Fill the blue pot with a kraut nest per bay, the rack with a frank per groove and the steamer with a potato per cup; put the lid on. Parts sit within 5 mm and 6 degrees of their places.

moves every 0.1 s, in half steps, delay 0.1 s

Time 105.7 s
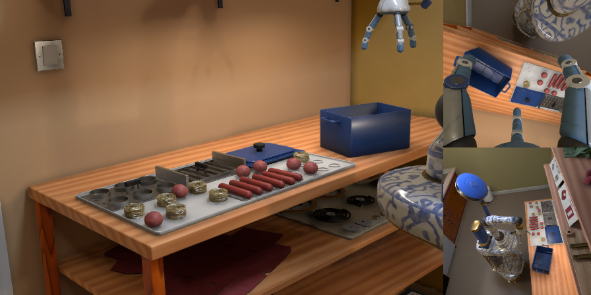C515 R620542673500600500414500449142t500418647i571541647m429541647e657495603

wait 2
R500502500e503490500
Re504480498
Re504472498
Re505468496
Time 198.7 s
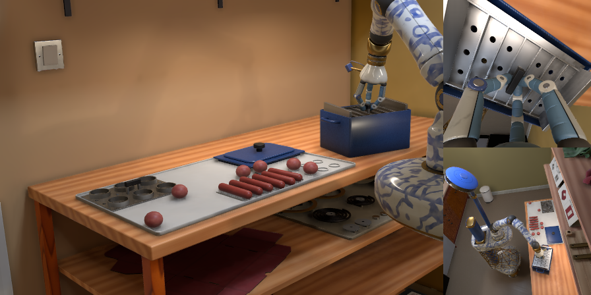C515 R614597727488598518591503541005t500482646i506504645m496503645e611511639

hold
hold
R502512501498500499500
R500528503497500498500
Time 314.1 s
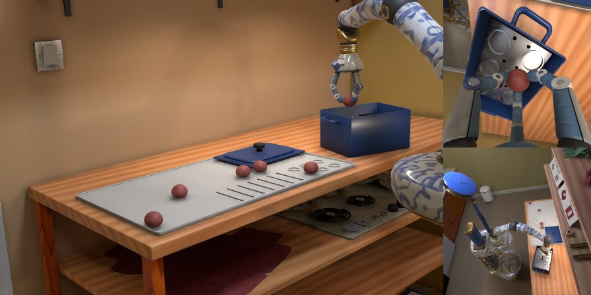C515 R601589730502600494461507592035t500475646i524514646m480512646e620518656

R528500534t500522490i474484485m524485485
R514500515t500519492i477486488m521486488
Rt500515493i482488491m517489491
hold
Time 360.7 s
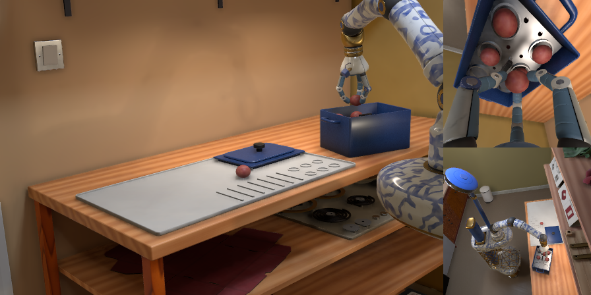C515 R607589732509599514447493584037t500473646i524514646m479513646e614513643

R574498562i481488491
R559498549504496498500t500518492i478486489m521487488
R540500533t500515494i482489492m517490491
R519500515
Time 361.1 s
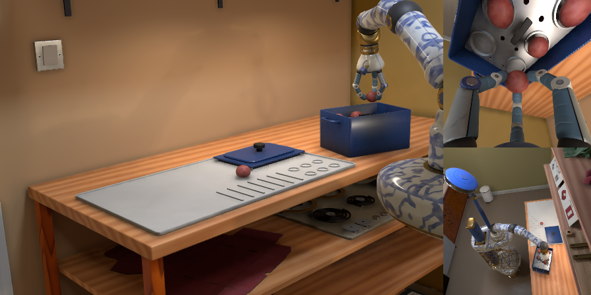C515 R621589743511598516444493583037t500473646i523513646m479512646e622523652

hold
hold
hold
R502516501
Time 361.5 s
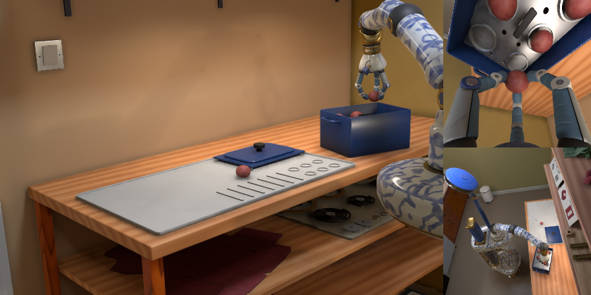C515 R623589745511598517444492582037t500473646i524514646m479513646e623525654

R504536505
R504552508
R503558510
R503548507
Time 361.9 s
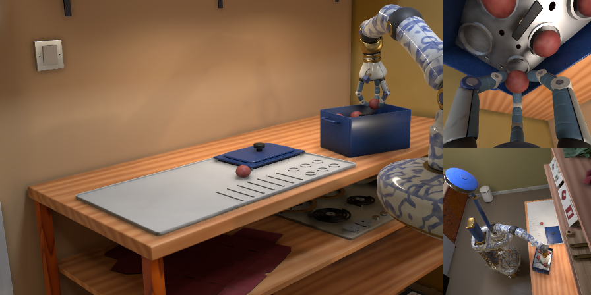C515 R624596746511598517444492582037t500473646i524514646m479513646e623527655

R502530504t500512496i486491494m513492494
R500514500t500504499i495497499m504497499
Rt500499500i501500500m499500500
Rt500499500i501501500m499501500
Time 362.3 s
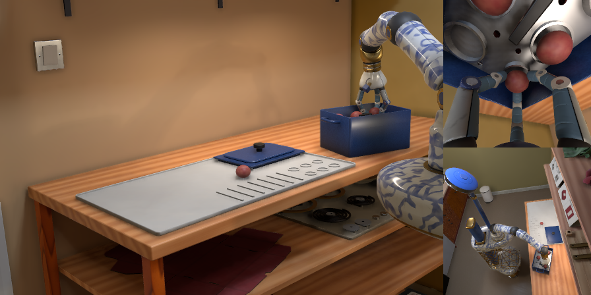C515 R625604747511598517444492582038t500472647i524514647m478513646e623531657

Rt500499500i502501500m499501500
hold
Rm498501500
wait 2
R500478500m499501500
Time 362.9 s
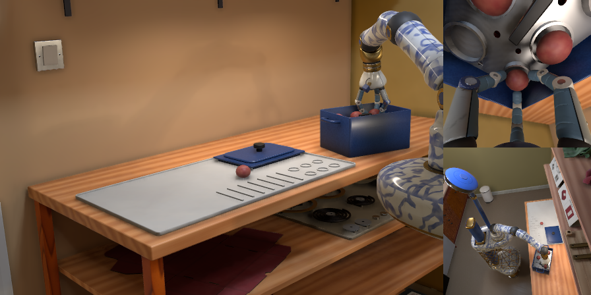C515 R624604747511598517444492582042t500470647i526515647m476514646e623530657

R498458496t500498500i502501500m497502500
R491446479t500496500i504502500m495503500
R476444461t500496500
R453460448497500500500
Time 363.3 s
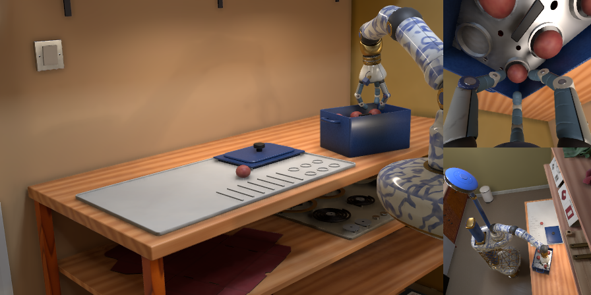C515 R623596745511598517444492582047t500469647i527516647m473516646e623526654

R434486441494500501500
R423500436494500501500
R418502433494500501500
R414500430494500501500
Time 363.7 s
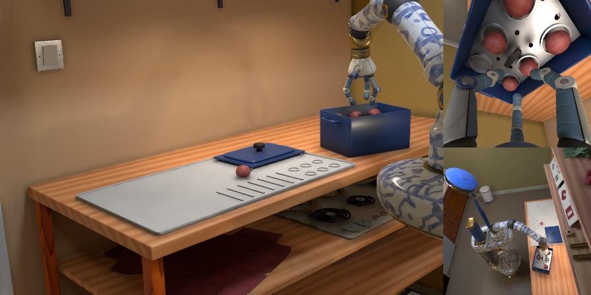C515 R610591733510598515444493582052t500466647i530517647m470517646e616514645

R416502431494500501500
R416502431493500503500
R418502433493500503500
R417502434494500501500e464488465
